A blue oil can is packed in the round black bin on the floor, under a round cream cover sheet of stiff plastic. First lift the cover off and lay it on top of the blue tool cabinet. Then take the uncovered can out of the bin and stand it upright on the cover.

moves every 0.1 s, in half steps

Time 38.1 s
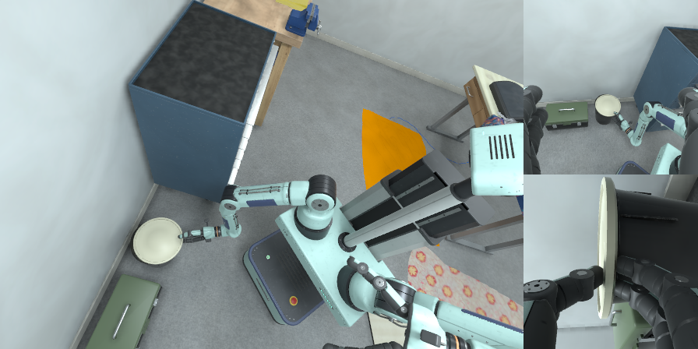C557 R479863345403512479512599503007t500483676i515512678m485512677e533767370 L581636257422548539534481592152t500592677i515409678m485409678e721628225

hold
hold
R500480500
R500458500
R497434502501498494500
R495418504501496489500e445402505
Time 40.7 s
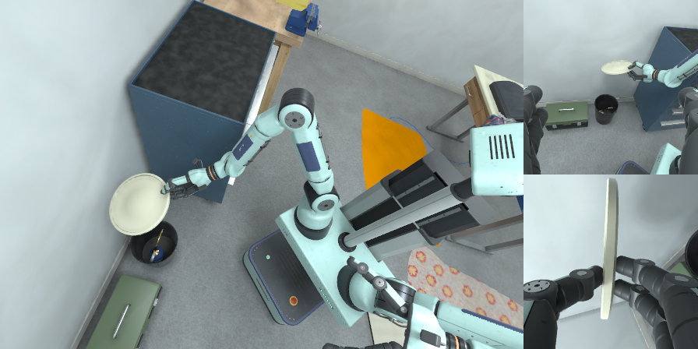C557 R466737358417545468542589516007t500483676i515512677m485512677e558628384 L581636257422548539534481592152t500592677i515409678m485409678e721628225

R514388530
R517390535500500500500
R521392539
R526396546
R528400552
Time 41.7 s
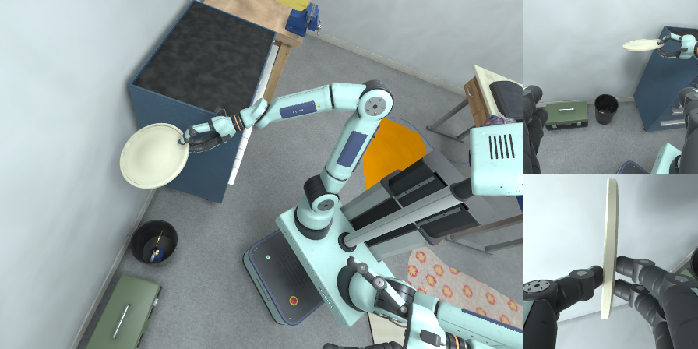C557 R481687385415543470541590515007t500483676i515512677m485512677e615613394 L581636257422548539534481592152t500592677i515409678m485409678e721628225

R544432575498504504500e563498483
R547436582498504504500
R548440587500504503500
R548446590500506503500
R550454593498506504500
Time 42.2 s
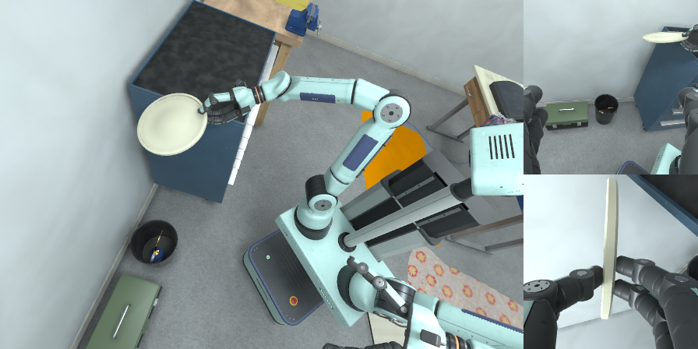C557 R494671408412541474539591513007t500483676i515512677m485512677e629613389 L581636257422548539534481592152t500592677i515409678m485409678e721628225

R550460596498506504500
R550466598499508506500t500527486m500481491
R548470600499508506500
R549474601499508506500
R548482602498510504500
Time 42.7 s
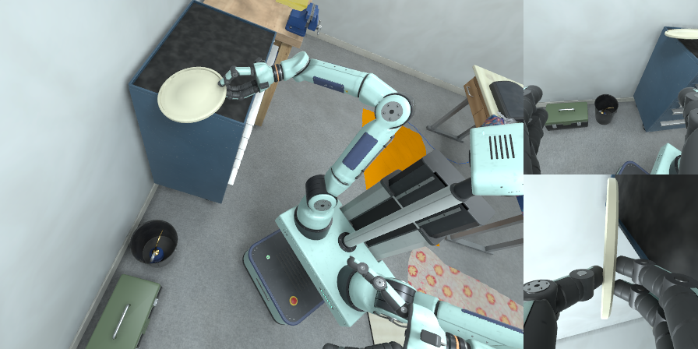C557 R508663435409537480536593509007t500483676i515512677m485512677e633614389 L581636257422548539534481592152t500592677i515409678m485409678e721628225

R546488604498512504500
R545494605498514507500
R542502607499516508500e494510531
R534514601498516507500
R517526583499512506500
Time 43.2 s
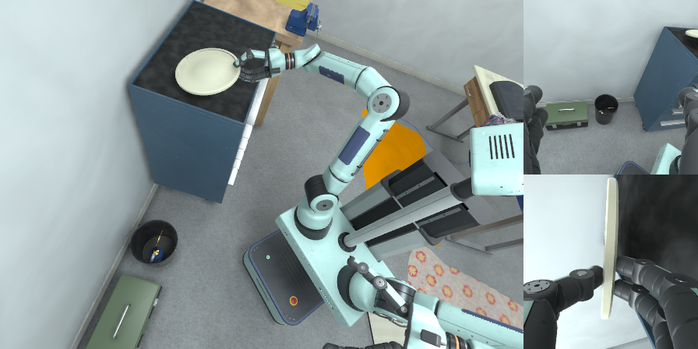C557 R519664463406532491532595503007t500483676i515512677m485512677e630616396 L581636257422548539534481592152t500592677i515409678m485409678e721628225

R505530557500508503500
R500518528
hold
hold
R500500500
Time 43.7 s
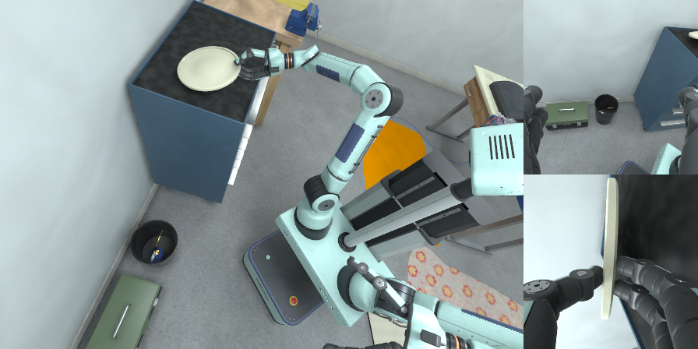C557 R519667468405531493531595502007t500483676i515512677m485512677e626617400 L581636257422548539534481592152t500592677i515409678m485409678e721628225

R500510500t500524488i500483492m500484493
R500530500500502500500t500519491i500486494m500487495
R497544500501502494500t500516493i500488495m500489496
R497542500500502484500t500514494i500490496m500491497
R499532498501502476500t500513495i500491497m500492498
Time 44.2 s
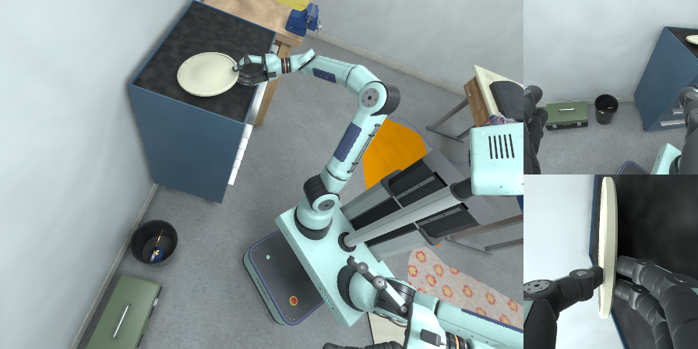C557 R519676469408538494538592502008t500483676i515513678m485513678e623617400 L581636257422548539534481592152t500592677i515409678m485409678e721628225

R502526499502500470500t500512495m500492497
R500520500502500468500t500511496i500491496
R500518500503500465500t500510497
R500514500503500465500t500508497i500489495
R501510502501500466500t500507498
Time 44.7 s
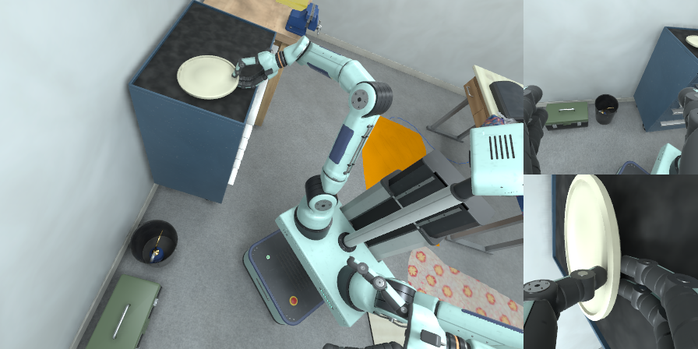C557 R519681468423564496564577504009t500485675i515517679m485517680e613614395 L581636257422548539534481592152t500592677i515409678m485409678e721628225

R501506502502500470500t500506499i500488495
hold
Rt500504500m500487495
hold
Rt500503500m500487494
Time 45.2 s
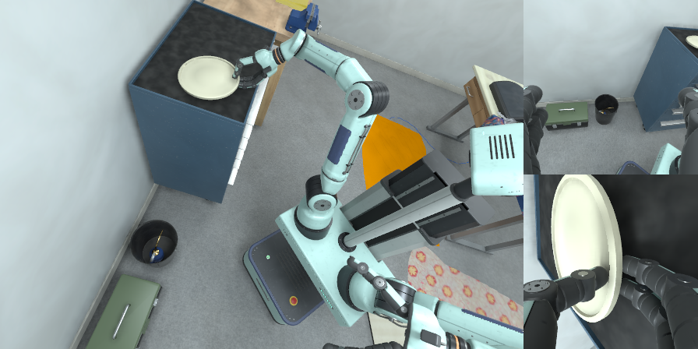C557 R520682469429570496570571504010t500486674i515519680m485518680e609614395 L581636257422548539534481592152t500592677i515409678m485409678e721628225

R500502500501498494500t500502500i500491497m500492497
R500502500500498490500t500501500i500499499m500499499
R497502500499498486500t500499500i500501500m500501500
R500500500502498486500
R503500500501500489500t500497501i500499499m500499499
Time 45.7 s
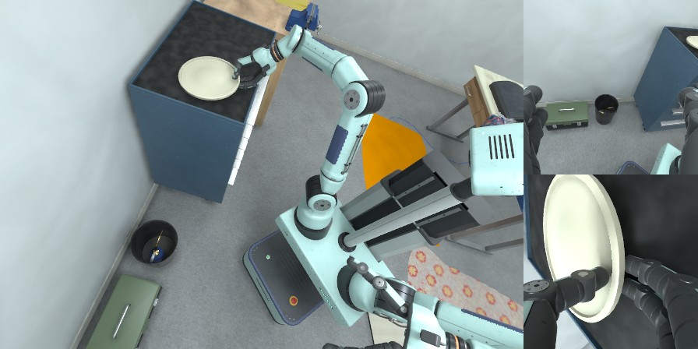C557 R520682469435576495576565505013t500487673i515522681m485522681e606614395 L581636257422548539534481592152t500592677i515409678m485409678e721628225

R508498501500500490500i500499499m500499499
R513496500500500490500t500493502i500502499m500502499
R526492500501500492500t500487502i500506497m500506497
R540482502t500485503i500505497m500505497
R548464506500500500500t500492502i500502498m500502498
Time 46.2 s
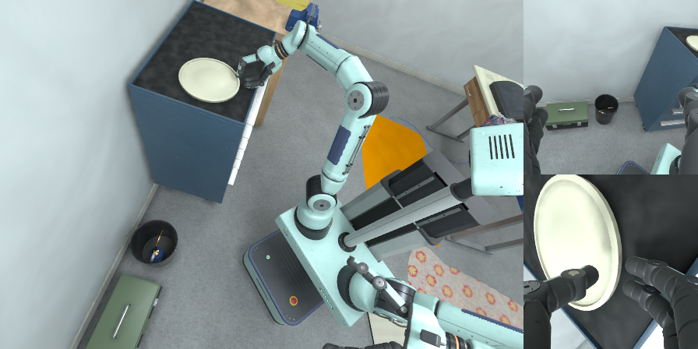C557 R527679469439579496579561505032t500472676i515527678m485527678e609614394 L581636257422548539534481592152t500592677i515409678m485409678e721628225

R541460503500500503500t500499501i500499500
R524474501t500503500i500498500m500498500
hold
hold
Ri500499500
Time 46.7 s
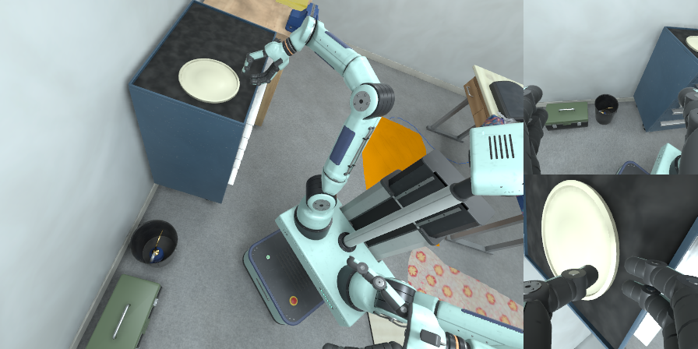C557 R531675469438579496578562505029t500474677i515525678m485525678e613613393 L581636257422548539534481592152t500592677i515409678m485409678e721628225

R502496499497498502500t500497500i500502500m500503500
R503486498489492506500t500493500i500506500m500506500
R497478492482488509500t500490500i500510500m500510500
R474478483478488507500t500490500i500510500m500510500
R453482473478488505500
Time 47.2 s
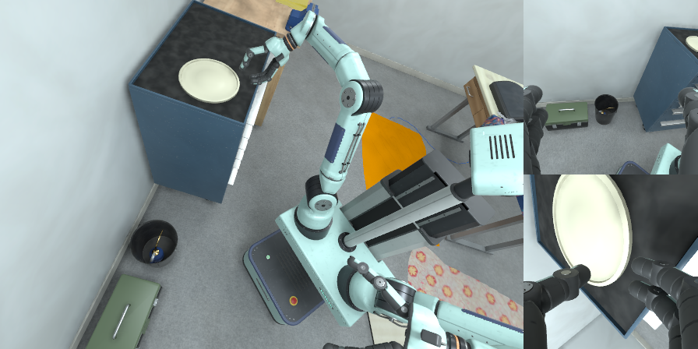C557 R528670466435574480575566502049t500463677i515535678m485535678e605615396 L581636257422548539534481592152t500592677i515409678m485409678e721628225

R433486464478488502500i500504500
R417488453479490496500
R407492441483492491500
R408496435484492487500
R413496431488494484500
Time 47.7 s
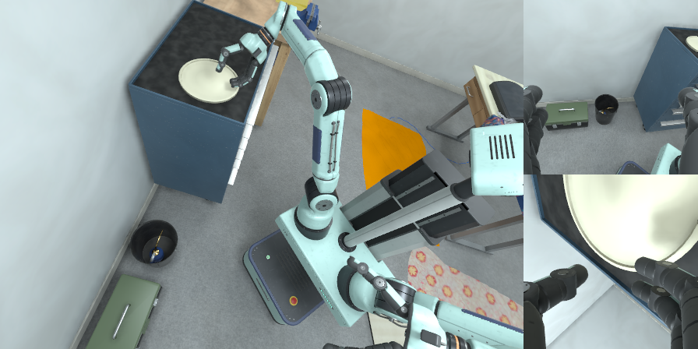C557 R506668452443574463580561498053t500461677i515537678m485537678e583620396 L581636257421548539534481592152t500592677i515409678m485409678e721628225

R414500427489494483500e444516483
R419504421491496482500e447514478
R425508419492498481500
R433514415494498479500
R438520412495498478500
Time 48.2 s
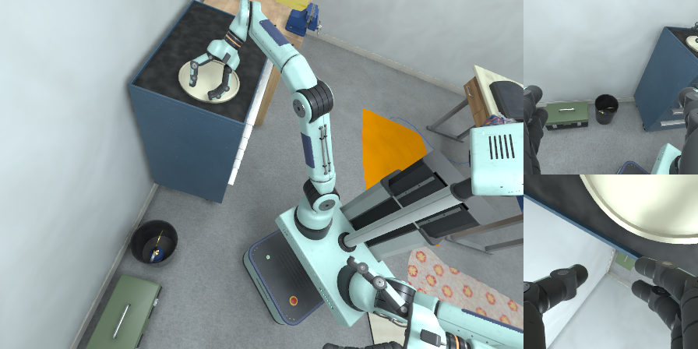C557 R486670430459580456590544497054t500461677i515537678m485537678e569623391 L581636257422548539534481592152t500592677i515409678m485409678e721628225

R444528409498500478500
R448534409498500478500
R454540409499500480500
R458548411501500479500
R462556413502502480500
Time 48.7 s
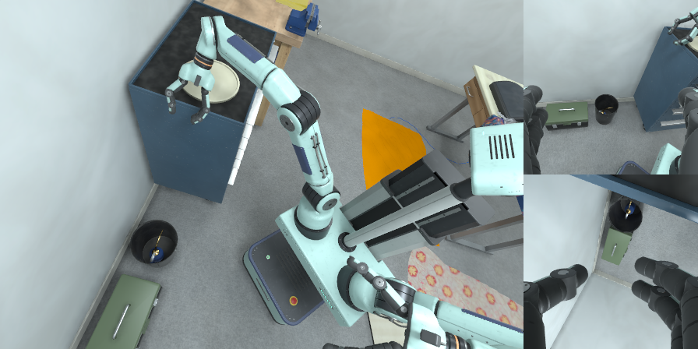C557 R473681405476587456597525497054t500461677i515537678m485537678e559626380 L581636257422548539534481592152t500592677i515409678m485409678e721628225

R464560416502502483500e461516444
R467564416503502485500
R468568418503502485500
R469572422503504485500
R472576426504504486500
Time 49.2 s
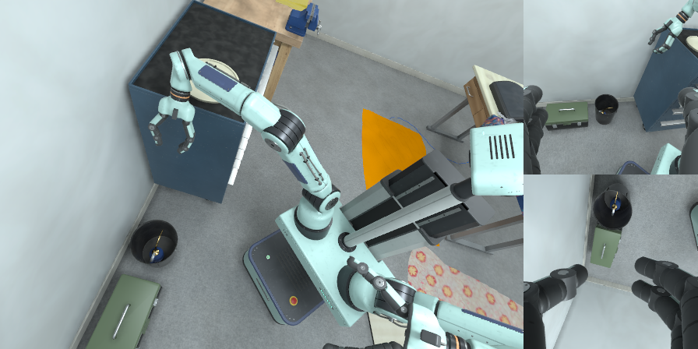C557 R465700384488591460599511494054t500461677i515537678m485537678e549631365 L581636257422548539534481592152t500592677i515409678m485409678e721628225

R473578427506504488500
R475580430507504489500
R475584433505504491500
R475584436505504491500
R476586437507504492500
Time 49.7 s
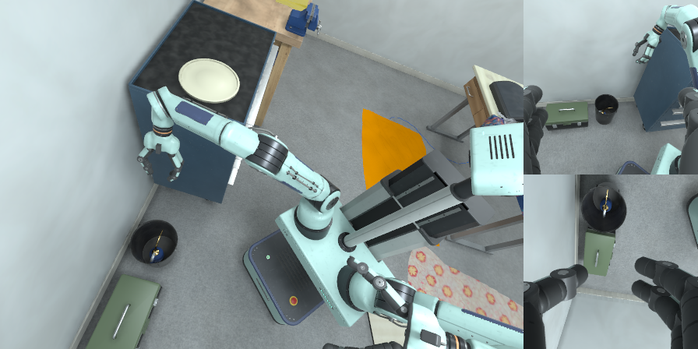C557 R458722366496593465600501491054t500461677i515537678m485537678e539641350 L581636257422548539534481592152t500592677i515409678m485409678e721628225

R476588437508504494500
R476590440506504495500
R475590443506504495500
R478592446509506495500
R478592446509506495500
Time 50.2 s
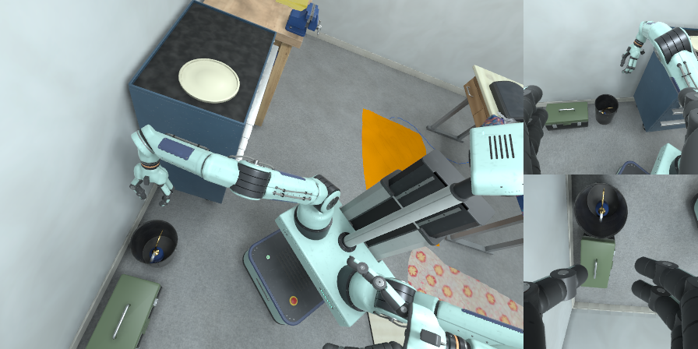C557 R452747350500596472599496487054t500461677i515537678m485537678e531656336 L581636257422548539534481592152t500592677i515409678m485409678e721628225

R477594449509506498500e478568446
R477596452510506500500
R478598453511506501500
R480596455511506501500
R481600459512506503500
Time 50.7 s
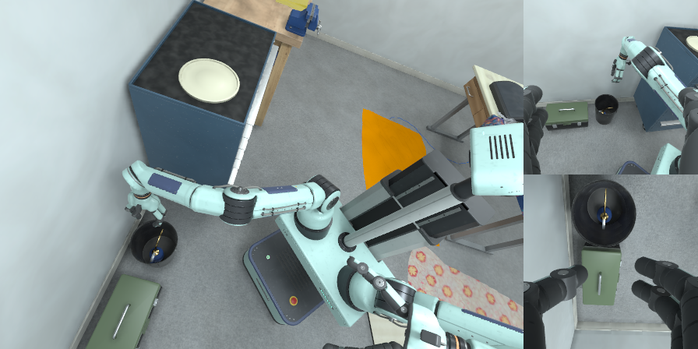C557 R446773338500598481598496481054t500461677i515537678m485537678e526675324 L581636257422548539534481592152t500592677i515409678m485409678e721628225

R480602462514508504500
R485594471511506504500
R489582480508504504500
R494556489504502505500
R498524494
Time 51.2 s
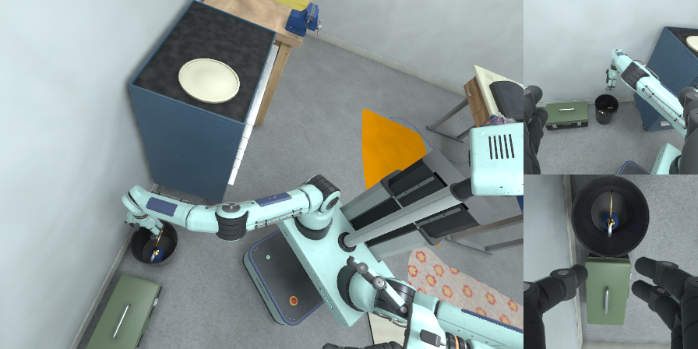C557 R443794332497599489597500477054t500461677i515537678m485537678e524691317 L581636257422548539534481592152t500592677i515409678m485409678e721628225

R500502500
hold
R500500500
R500502500 L500502500
R500510500e501516494 L500510500e500510500
R500522500e502528496 L500522500e500524500
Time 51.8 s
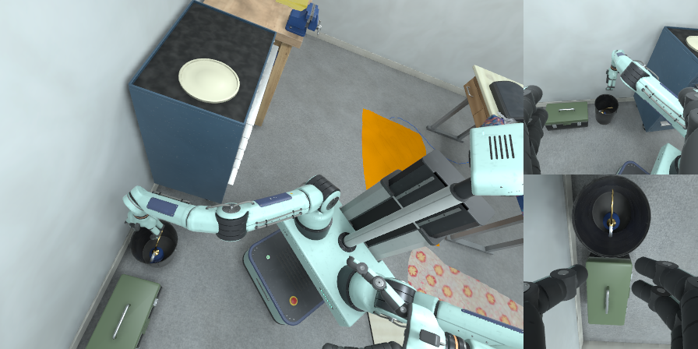C557 R443795332497599488597501477054t500461677i515537678m485537678e524693316 L581637257422548539534481592152t500592677i515409678m485409678e721628225

R500532500e500534497 L500532500e500534500
R500538500e500538500 L500538500e500538500
R500548500e500544500 L500548500e502542499
R500552500e498548501 L500552500e503544500
R500544500e500544500 L500544500e500544500
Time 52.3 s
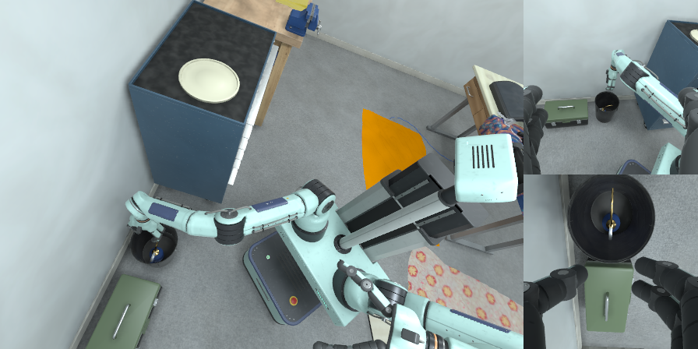C557 R443807332497599489597501477054t500461677i515537678m485537678e524704316 L581648257422548539534481592152t500592677i515409678m485409678e721639225

R500542500e500542500 L500542500e500544500
R500542500e500542500 L500544500e500544500
R500544500e500544500 L500544500e500544500
R500544500e502544499 L500542500e500544500
R500544500e500544500 L502542499e500544500
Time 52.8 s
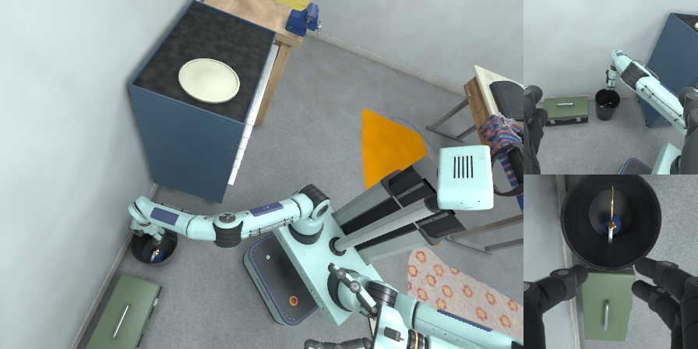C557 R443819332497599488597501477054t500461677i515537678m485537678e524716316 L581660257422548539534481592152t500592677i515409678m485409678e721651225

R500544500e500544500 L500544500e500544500
R500544500e500544500 L500544500e500544500
R500544500e502544499 L500544500e500542500
R500538500e502540499 L500540500e500540500
R500538500e502538499 L500538500e500540500
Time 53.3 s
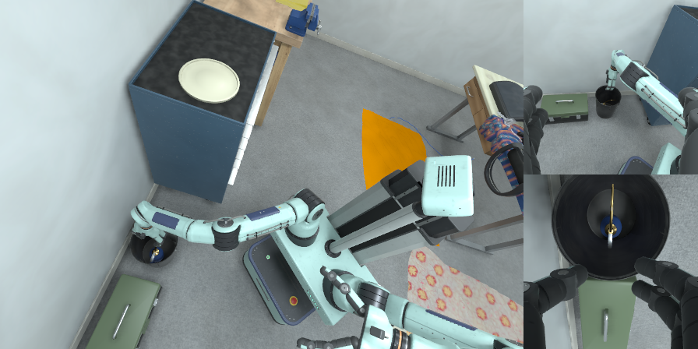C557 R443830332497599488597501477054t500461677i515537678m485537678e524728316 L581672257422548539534481592152t500592677i515409678m485409678e721662224

R500538500e500538500 L500538500e500540500
R500542500e500540500 L500540500e500540500
R500538500e500538500 L500538500e500540500
R500540500e502540499 L500540500e500540500
R500540500e502540499 L501540502e500540500
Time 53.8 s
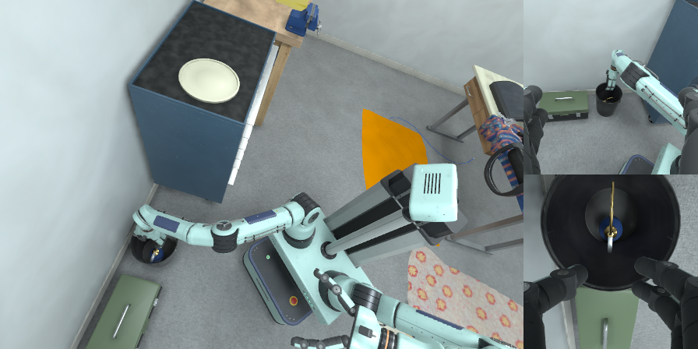C557 R443841332497599488597501477054t500461677i515537678m485537678e524738316 L581682257422548539534481592152t500592677i515409678m485409678e721673224

R500538500e500538500 L500538500e500540500
R500532500e502534499 L500532500e498540501
R500522500e502528499 L500522500e497534502
R500510500 L500512500
hold
